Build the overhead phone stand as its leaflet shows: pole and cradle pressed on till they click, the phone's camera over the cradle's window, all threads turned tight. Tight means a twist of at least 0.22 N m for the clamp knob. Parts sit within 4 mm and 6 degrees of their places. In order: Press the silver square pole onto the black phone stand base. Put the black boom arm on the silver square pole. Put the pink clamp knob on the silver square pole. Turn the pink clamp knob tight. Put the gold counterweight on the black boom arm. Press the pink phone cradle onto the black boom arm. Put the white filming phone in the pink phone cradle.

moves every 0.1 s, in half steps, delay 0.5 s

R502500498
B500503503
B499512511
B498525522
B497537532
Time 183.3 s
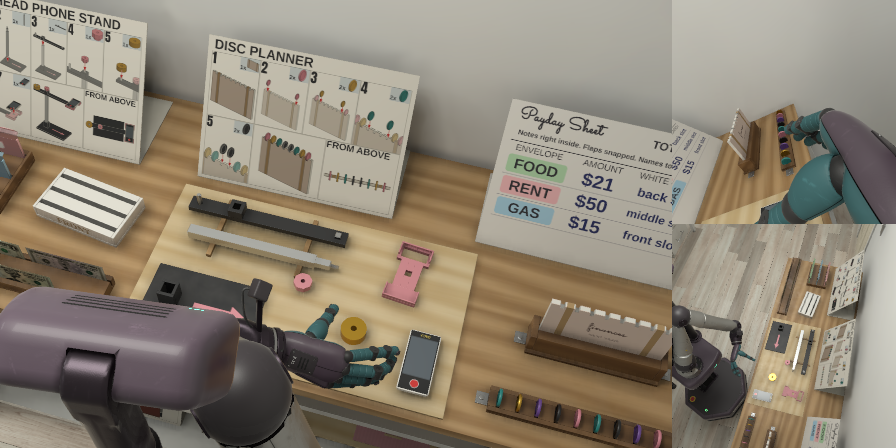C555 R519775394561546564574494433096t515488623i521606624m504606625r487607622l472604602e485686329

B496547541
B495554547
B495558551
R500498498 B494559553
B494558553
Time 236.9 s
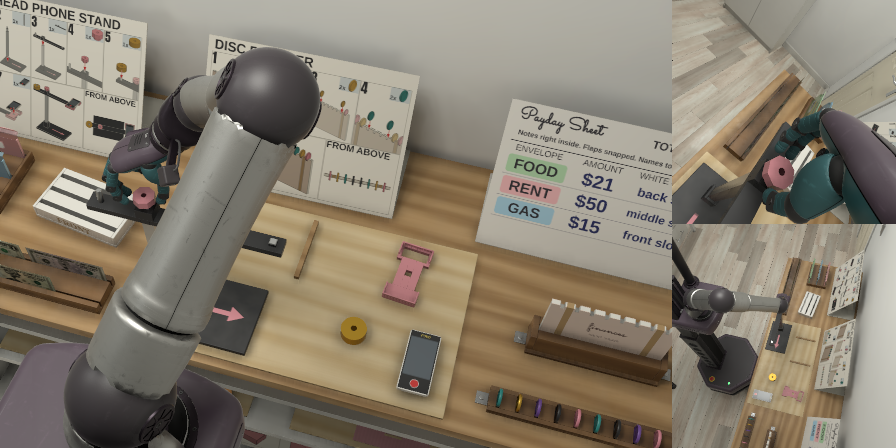C555 R433757443500600501400500500041t515519625i524574625m506575626r490540566l479539559e490645386

R500498500498372500500
R500498500499394498500
R500498500499430498500
hold
R500498500500486500500
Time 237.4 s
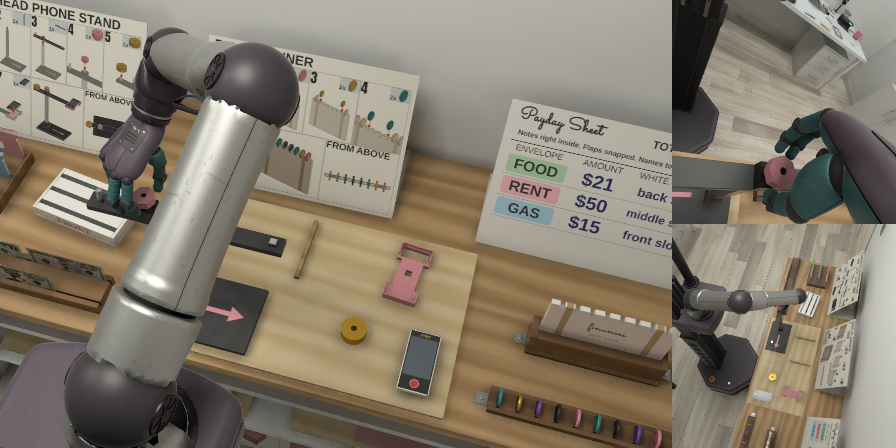C555 R434758443499600501447500415041t515519625i524574625m506575626r490540566l479539559e484658402

hold
hold
hold
Rt500506500i500495500m500494500
R501498496500502500500
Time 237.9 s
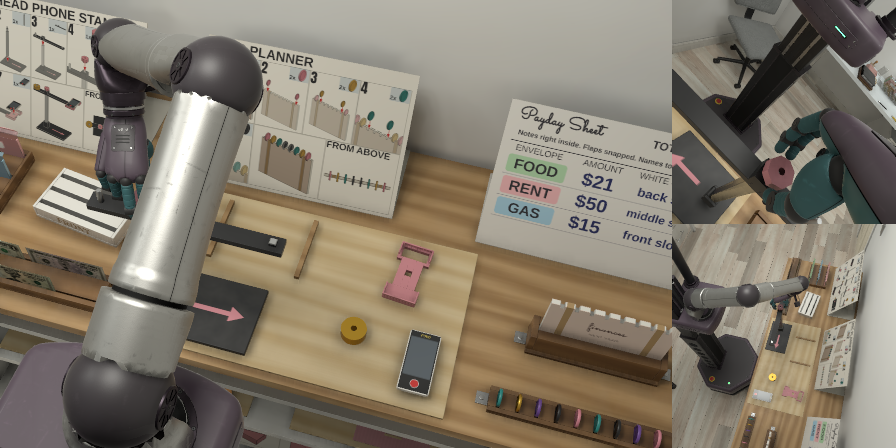C555 R434757443500600499503499400041t515519625i524574625m506575626r490540566l479539559e474662409

Ri500495500m500494500
R503498497500502500500t500505500i500495500m500494500
R503500497500502500500t500500499i500495500m500499500
R502500499500508500500t500505499i500498500m500497499r500500499
R502500499500532500500t501513497i499496499m500494497r500500497l500501498
R502500499500562500500t502521495i499493498m500490496l501500497
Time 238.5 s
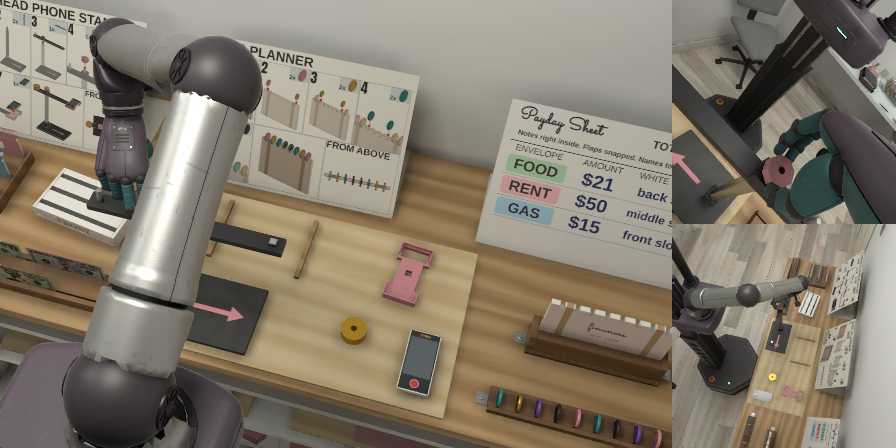C555 R433757443500600499504499400032t515524625i524570625m506570626r490540566l479539559e474662409

R502498499500596500500t503521494i498491497m499489496r500500497l501500497
R503498497500622500500t503521494i499490497m499488496r500500497l501500498
R503498497500638500500l500500498
R503498497500644500500r499500497l500500498
R503498497500646500500l500500498
R505498497500646500500r500500497l500501498
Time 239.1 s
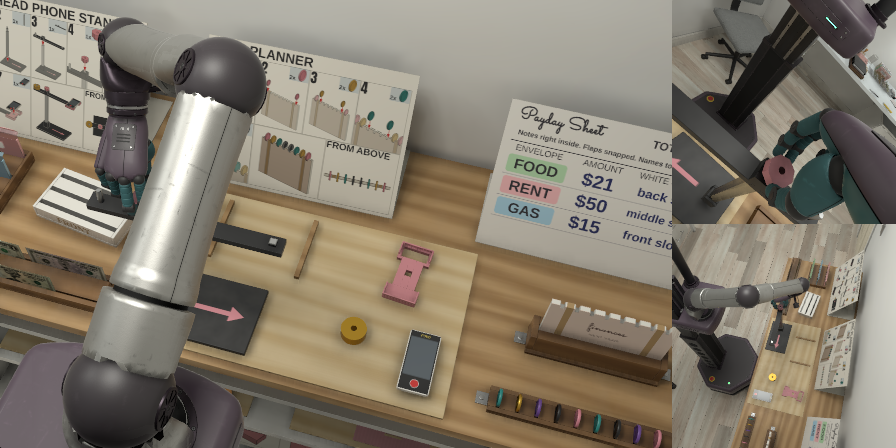C555 R433758443500600499489499401028t514525624i524568626m506569626r491541564l479539558e476662408

R505498497500646500500
R505498497500646500500i498490497r500501497l500501498
R505498497502648500500
R505498497502648500500
R505498495500646500500m500490496r500501499l500501499
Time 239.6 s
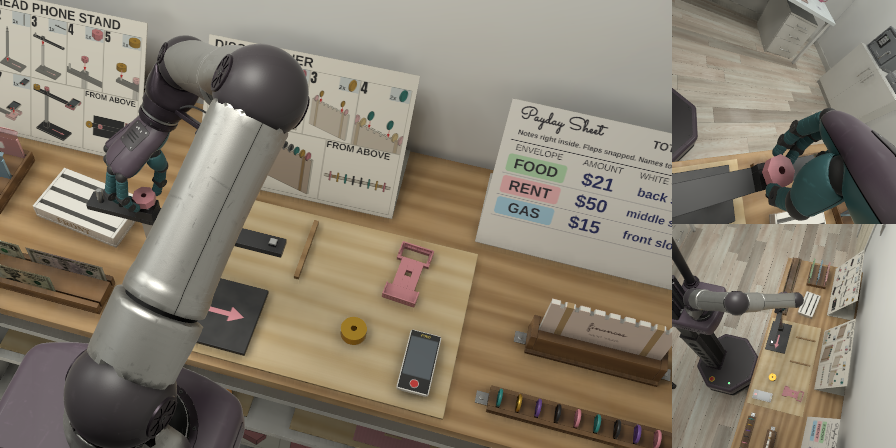C555 R433758443500600500414500449027t514526624i525568625m506568625r490540560l479539554e487654397

R505498495500646498500
R503498495500646498500e405452491
R503498497500646498500t503521494r499502499
R505498497500644498500e396480522
R505496497501644496500
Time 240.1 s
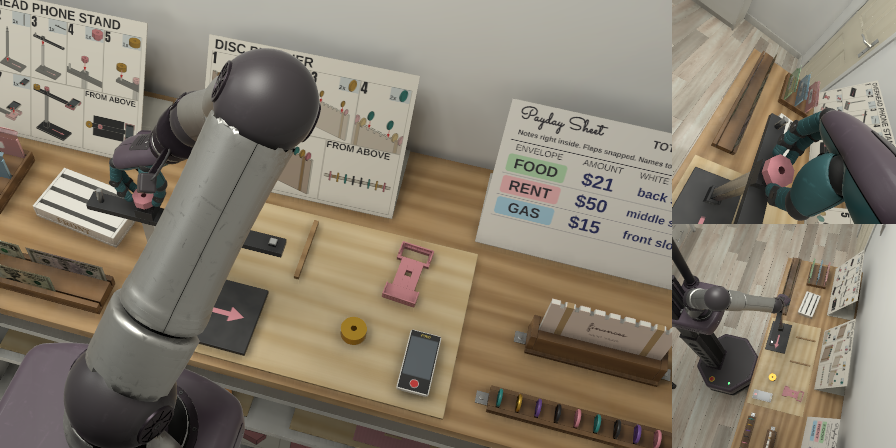C555 R433758443500600499412500548027t515525624i524568625m506567625r490541557l478541552e489641381

R503498495499644496500
R501498494499646496500
R501498494497646497500
R501498494497646497500
R501498494497644497500
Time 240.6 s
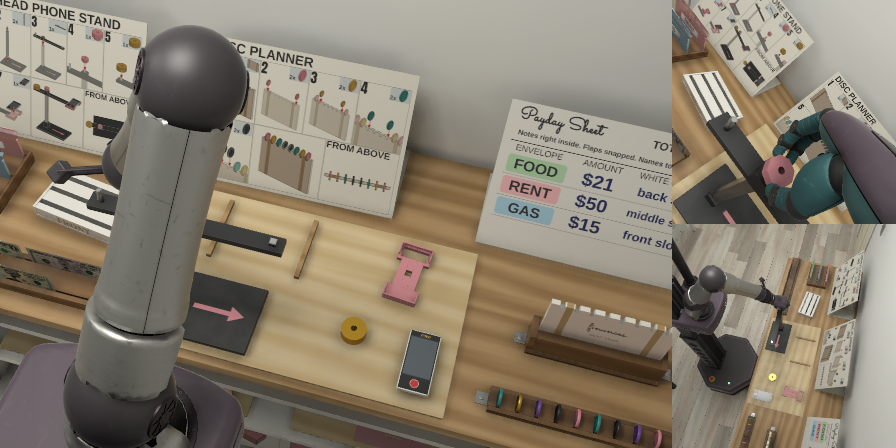C555 R433758443498600499506501600027t515525624i524567625m506567625r490543556l478542551e468632381

R501498496499644498500
R501498496499644498500
R501498496498642500500
R500498498498630500500
R500498498498610500500m500492498
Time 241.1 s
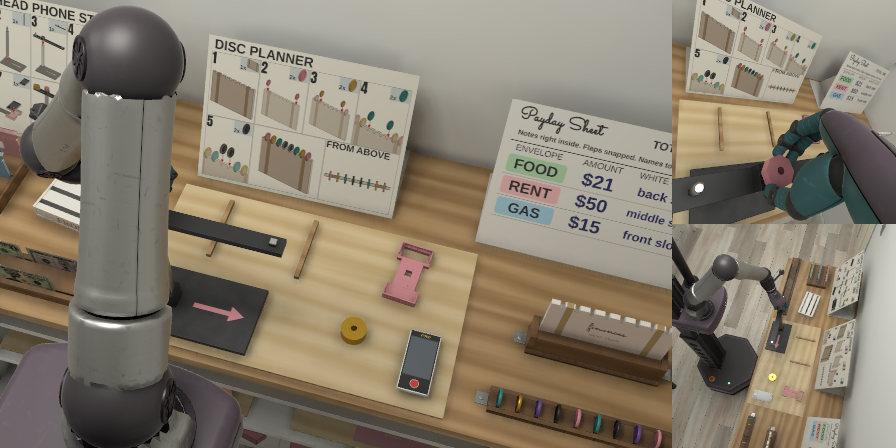C555 R434758443499600500584501555027t515525624i524567625m506567625r490543556l478542551e457637391

R500498498498572500500
hold
R502498499500514500500
hold
hold
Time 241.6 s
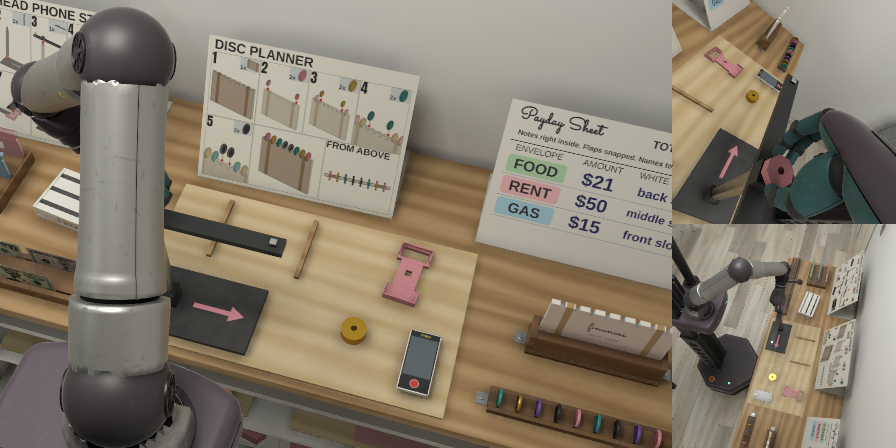C555 R434758443500600500591500459027t515525624i524567625m506567625r490543556l478542551e453648403

hold
Rt501511498i499495499m500496499
R502498499500492500500t501500500i500500501m500499500
R502498499502468500500t500498500i500502500m500502500
R500500498501440502500t500497500i500504500m500504500
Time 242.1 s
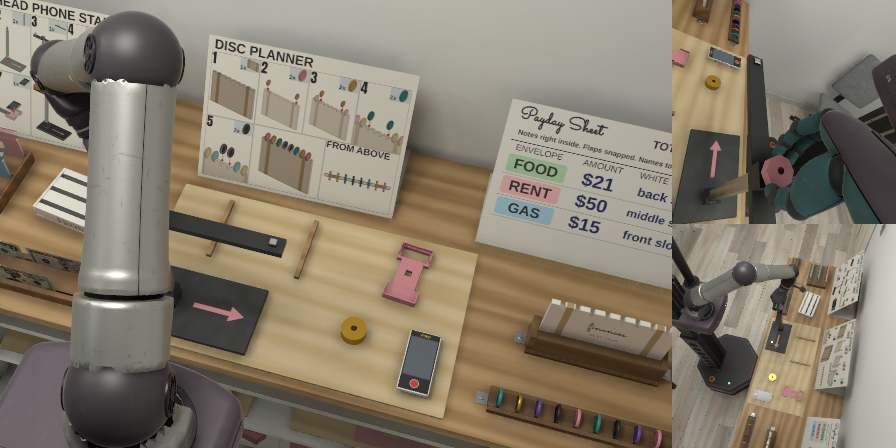C555 R433758443500600499574499433027t515525624i524567625m506567626r490543556l478542551e454652405

R500500500501408502500t499496499i500507499m500509499r500499502l500499501
R500498500500384500500i500505500m500507499r501496503l501497503
R500498500500370500500m500504500r500499505l501498505
R500498498502366500500t499500500r500499503
R500498498502364500500t500501500m501499500r500501505l500500502
R501498496502362500500l500500502
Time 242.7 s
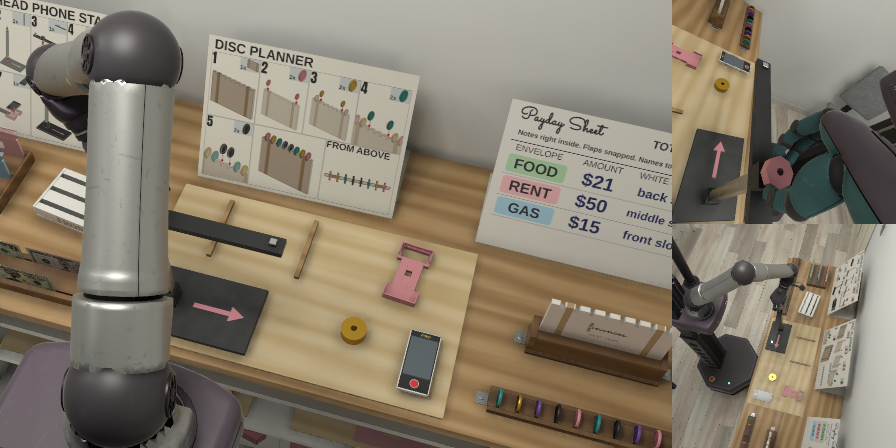C555 R434758442500600500582500443033t516521625i524569625m506569626r490543556l478542551e453650404

R501498496500362500500
R499498496500362500500r500500502
R499498496502364500500l501500502
R499498496501364502500
R500498492500362502500r500499501e572484452
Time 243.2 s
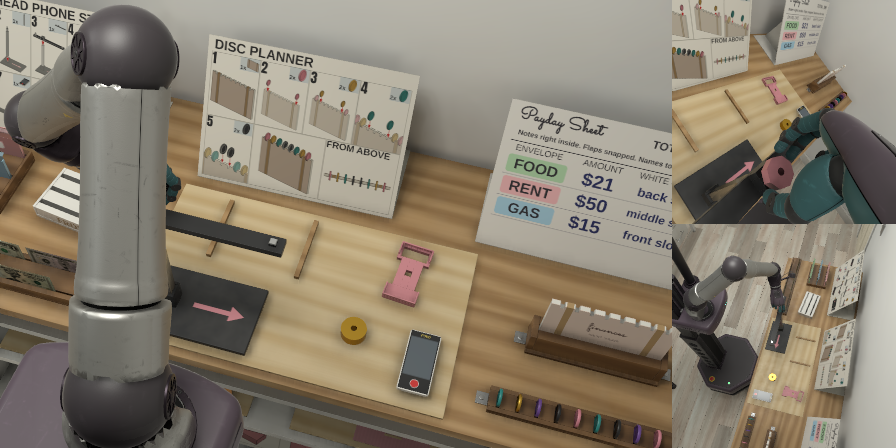C555 R434758443500600500596501527041t515519624i524574625m506575626r490541561l479539556e455641396

R502498492500362502500l500500501e592502463
R504498491500362502500r500499501e609520475
R506498493500364502500
R505498495501364502500
R507498498501364502500
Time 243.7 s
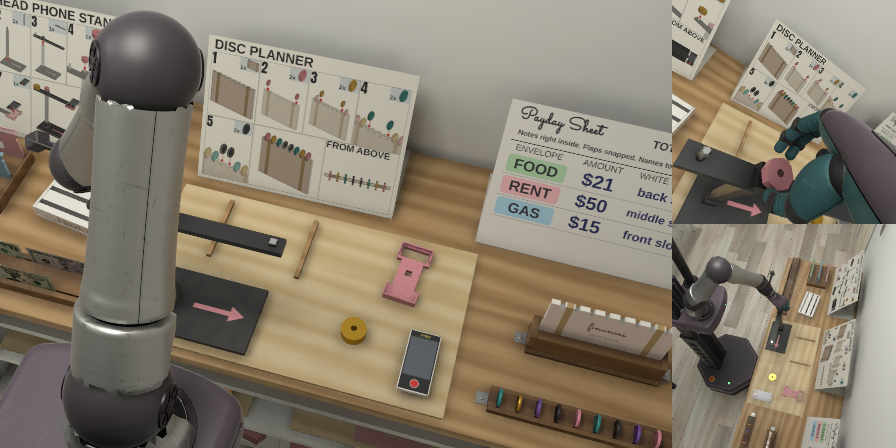C555 R433758444500600500532500595040t515519624i524574625m507574625r490541565l479539559e464633383

R507498498501362502500e565558537
R509498498500362502500
R507500498500364502500
R506500499500364502500
R506500499500364502500
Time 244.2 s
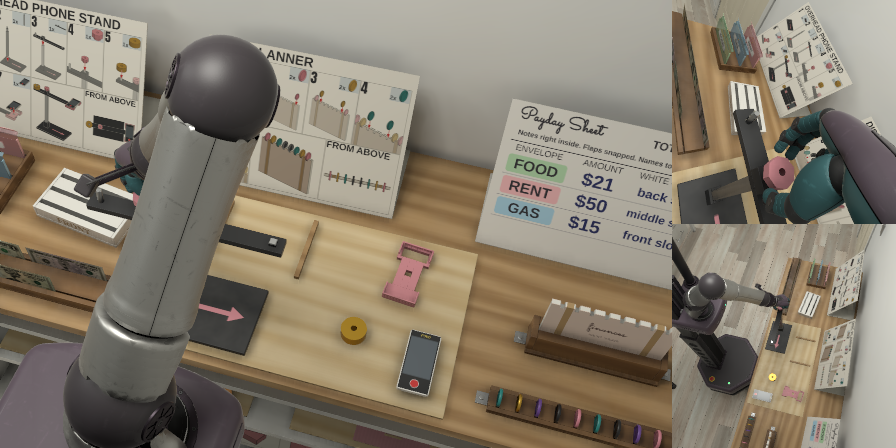C555 R433758443500600499440501580040t515519624i524574625m507574625r490540566l479539559e482636379

R504500501500364500500
R504500501498364500500
R502498500498364500500
R502498500498364500500
R500498500498366500500
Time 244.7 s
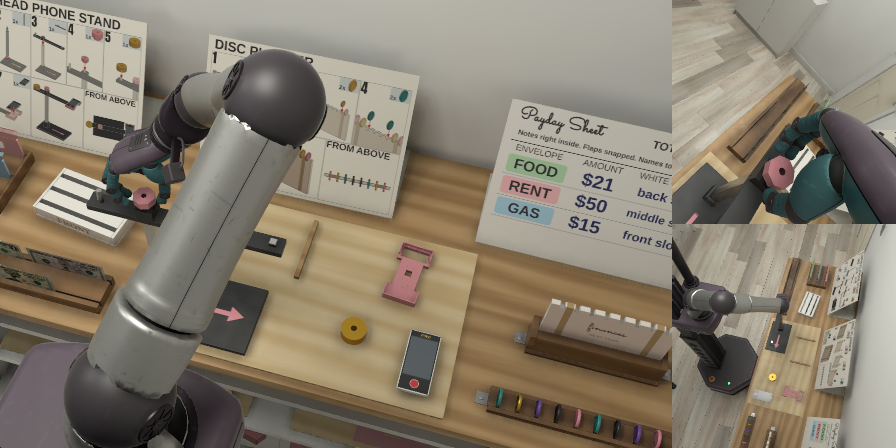C555 R433758442500600500400500495040t515519624i524574625m507574625r490540566l479539559e491648388

R500498500498378500500
R500498500500396500500
R500498500500432498500
R500498500500464498500i499500500
hold
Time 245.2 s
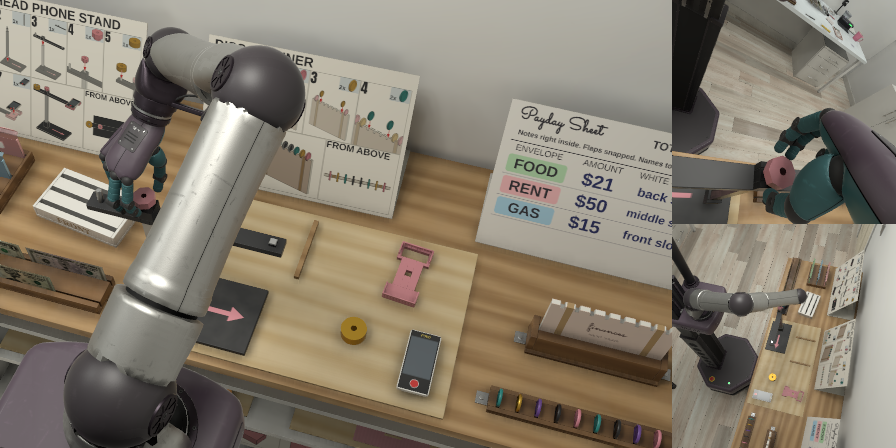C555 R434758443499600500447500415040t515519624i524574625m507574625r490540566l479539559e484660404

hold
hold
hold
Rt500504500i500496500m500495500
R503498497500502500500
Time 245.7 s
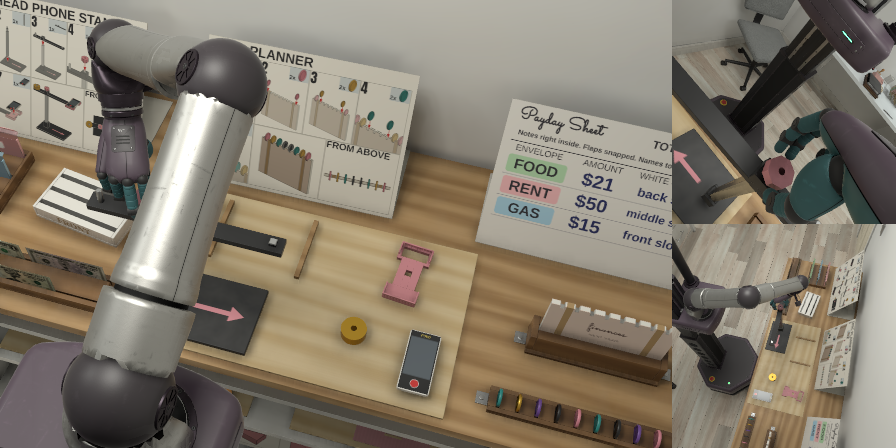C555 R434758443500600500510500400040t515519624i524574625m507574625r490540566l479539559e475664410

Rt500504500i500496500m500495500
R503498497500504500500t500503500i500496500m500495500
Rt500503500i500496500m499500500
R500498498500508500500t500499500i500496500
R500500498500532500500t500502500i500499500m500497499
R500500498500562500500t501510498i500496499m500493498r500501498l500500499
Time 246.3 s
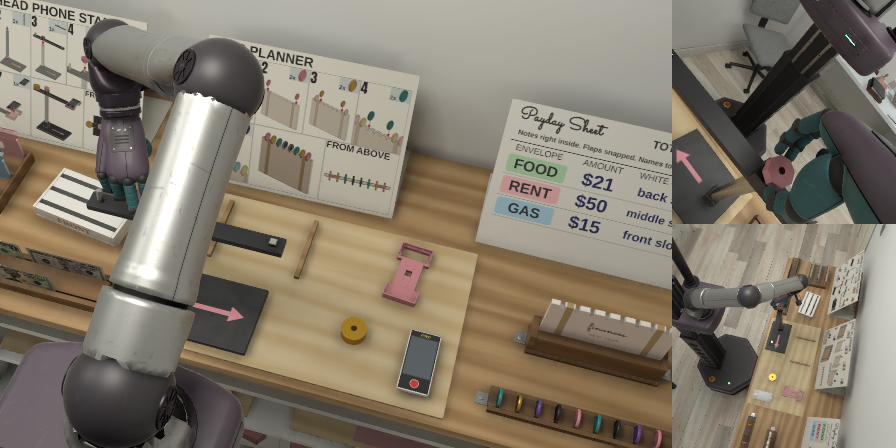C555 R434758443500600500511500401034t515522624i523571625m507571625r490540566l479539559e474664410

R503500497500598500500t501515497i499494498m500491498r500500497l501500497
R503498497502622500500i499493498
R503498497500638500500t502516496i499492498m500491497r500500497l501501497e564460442
R502498499500644502500t503517496m500490497r500500497l501500497
R502498499500648502500t503518495i499491498r500500497
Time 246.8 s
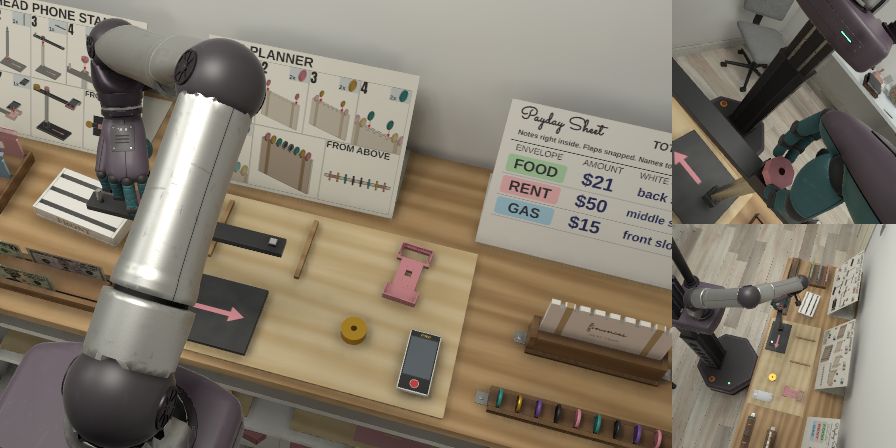C555 R434758443500600499505499400031t515523624i524568626m506570625r490540566l479539559e475664410

R504498499500648500500r500500497l500500498
R505498497500648500500m499490496r500500497l500500498
R505498497500648500500
R505498497500648500500r500501498l500501498
R505498497502648500500
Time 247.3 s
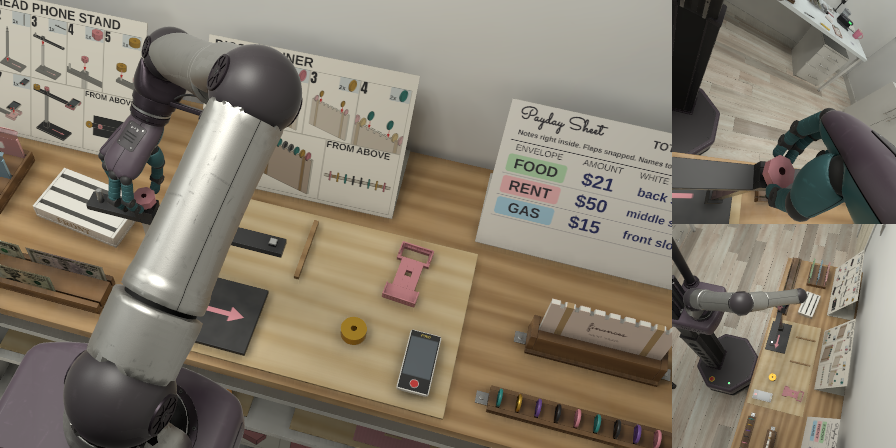C555 R433758443500600500431500428028t514525624i524567625m507568625r490540562l479540555e486658401

R505498497502648499500
R505498495500648498500m500491497r499501499l500501499
R503498495500648498500e398446487
R505498497500646498500
R505498497500646498500r500502499l500501500
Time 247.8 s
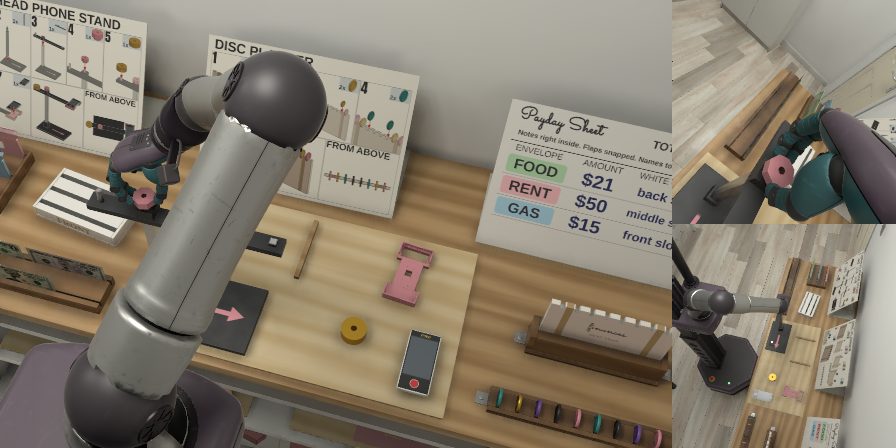C555 R433758443500600499403500523028t515525624i524567625m506568625r491540558l479539552e491645385

R505498497501646496500e391490531
R505498495499648496500
R503498495499646496500
R502498492497646497500t503520495i498493498
R502498492497646497500
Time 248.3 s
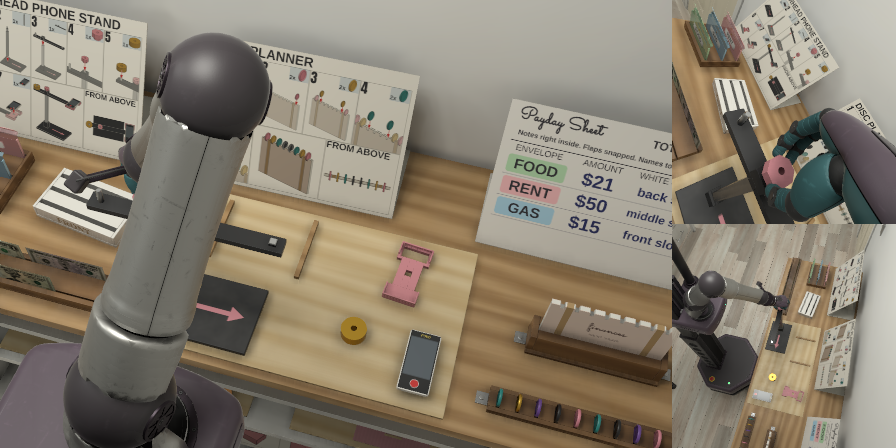C555 R433758443498600499471501596027t515525624i524567625m506567625r490541557l478541551e476633379

R501498494497646497500
R499498494497646497500
R499498496498646500500
R499498496498644500500
R500498498498630500500
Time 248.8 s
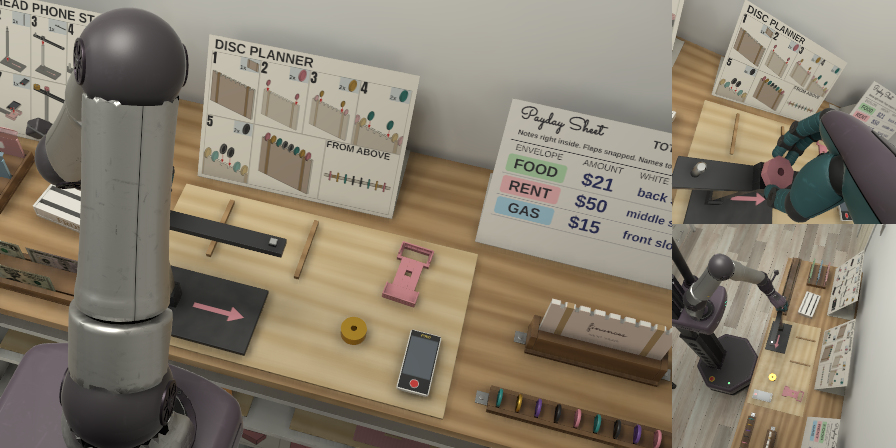C555 R434758443499600501568500573028t515524624i524566625m506566625r490543556l478542551e458635387

R500498498498610500500
R500498498498572500500
Rt501520495m500493498
hold
hold
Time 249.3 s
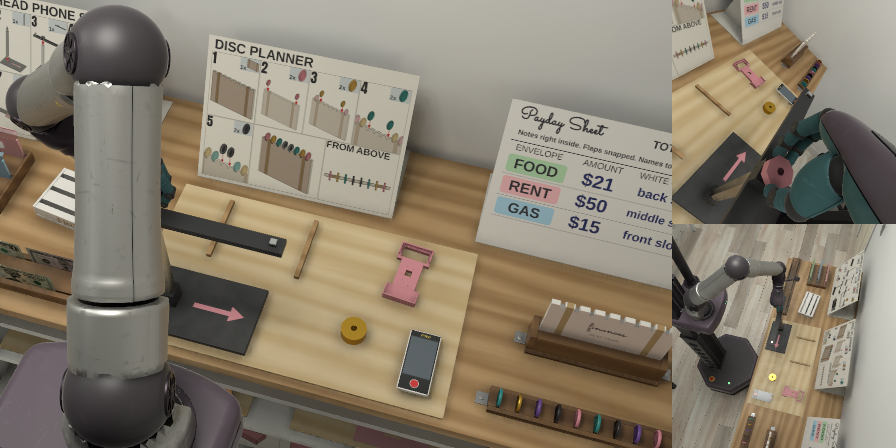C555 R434758443500600500598501479028t516524624i523566625m506566625r490543556l478542551e452645400

R502498499500502500500
hold
hold
R502498499501498502500t500510498i500496499m500496499
R502498499501492502500t501500500i500500501m500499500
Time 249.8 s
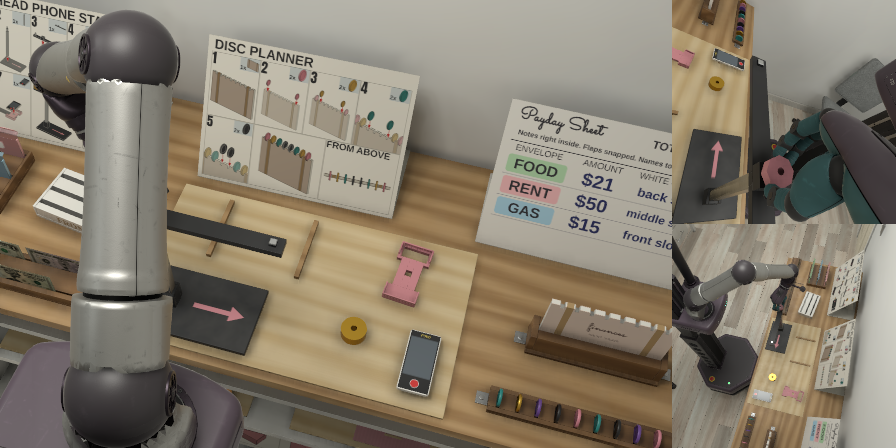C555 R434758443500600499576499435028t516524624i523567625m506567625r490543556l478542551e453651405

R502498499501468502500t500498500i500502500m500502500
R502500499500440500500t500496500i499504500m500504500
R500500500500408500500t499495499i500507499m500508499r500499502l500499501
R500500500502384500500t499496500m500506500r500500504l500500503
R500498498502370500500t499499500i500503500r500499504l500499503
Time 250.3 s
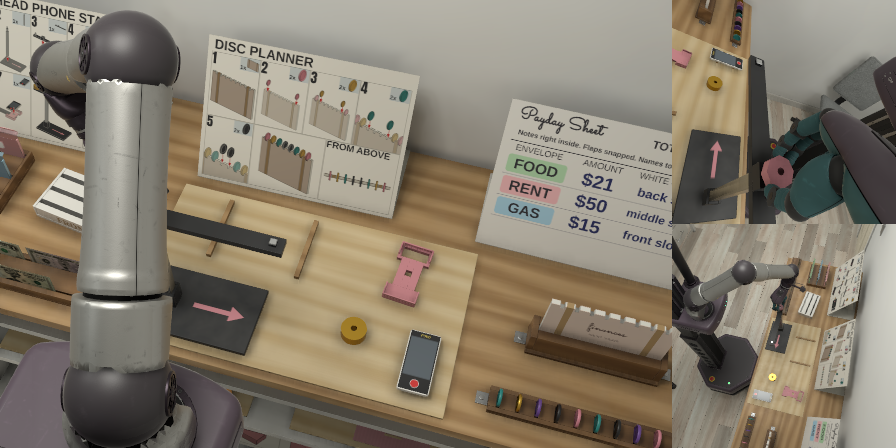C555 R434758443500600499575499434028t516524624i524567625m506567626r490543556l478542551e453651405

R501498496502364500500t499501500r500498506l501498506
R499498498500362500500r500498505
R499498498500362500500r500500503l500500503
R499498498500362500500r500500502l500500502
R501498496502362500500r500500502
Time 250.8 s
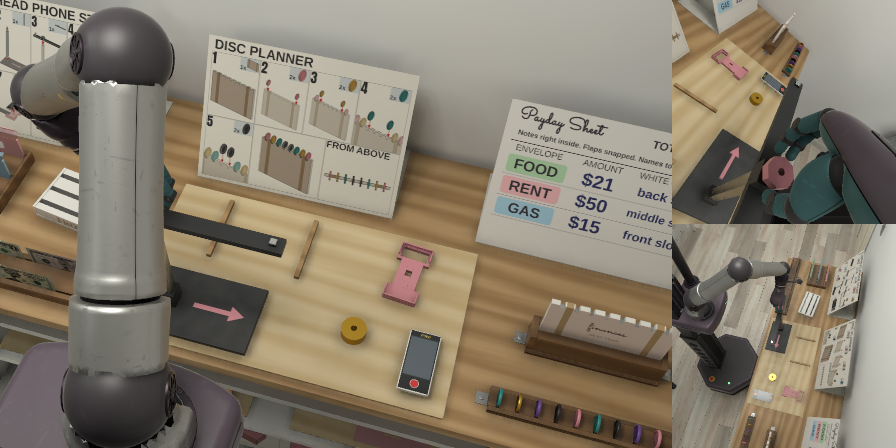C555 R434758443500600500598500481042t516517624i524574625m506574625r490543559l478542553e452647401

R501498494502362500500
R499498494501362502500
R500498492500362502500
R502500490498360501500
R504500491500360500500t500501500
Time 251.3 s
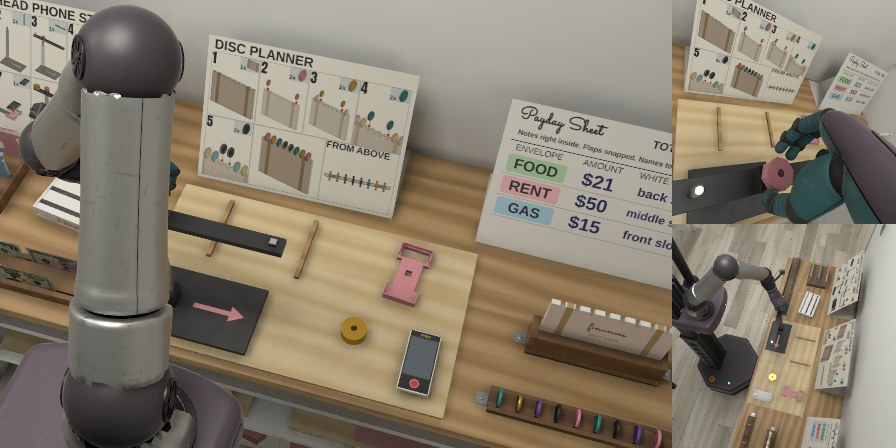C555 R434758444500600499571500571041t515519624i523574625m506575626r490541564l478540558e457637390

R506500491500362500500
R507498496501362502500e618554506
R509498498501362502500
R506498499501362504500
R506498499500362502500
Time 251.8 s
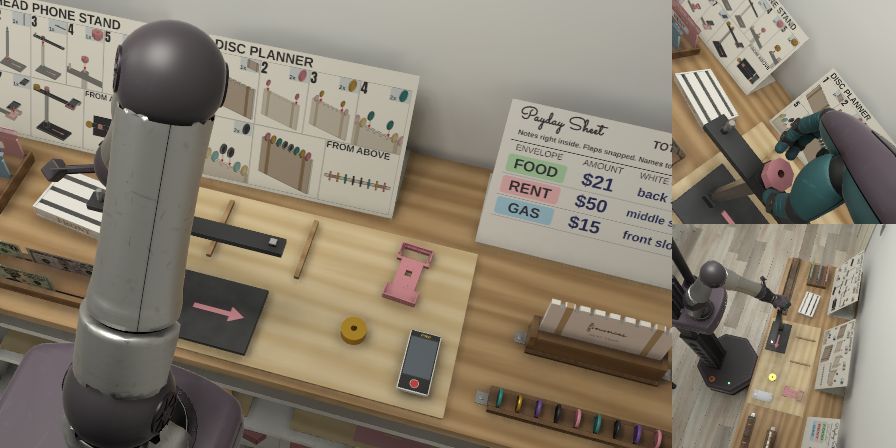C555 R433758443500600499480501598041t515519624i523574625m506575626r490541566l478539559e469632380

R506498499500364502500
R506498499500364502500
R506500499500362502500
R504500499498362500500
R502500500498362500500
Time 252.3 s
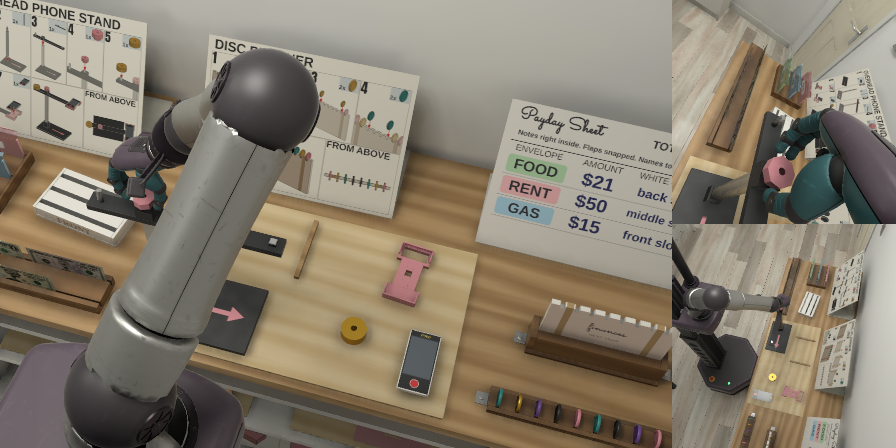C555 R433758443500600500407500538040t515519624i523574625m506575626r490541566l478539559e489641382

R502498500498362500500
R500498500498362500500
R500498500498366500500
R500498500498378500500
R500498500500398500500
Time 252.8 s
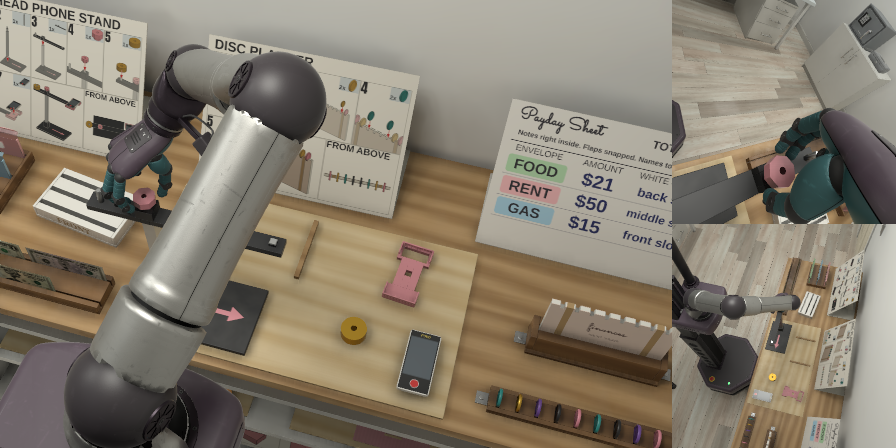C555 R434758443500600501417500444040t515519624i523574625m506575626r490541566l478539559e491655396

R500498500500432500500
hold
R500500498500486498500
hold
hold
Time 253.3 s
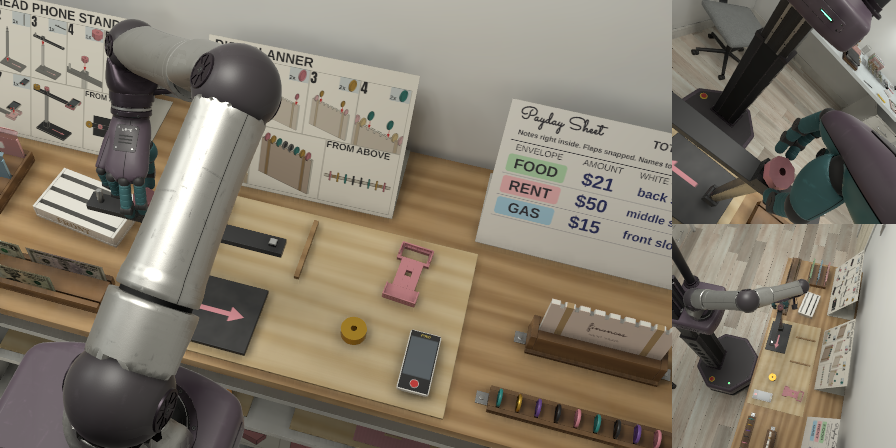C555 R434758443499600500495500400040t515519624i523574625m506575626r490541566l478539559e479664408

hold
Rt500504500i500495500m500495500
R502498499500502500500
Rt500504500i500495500m500494500
R503498497500504500500t500504500i500495500m500494500
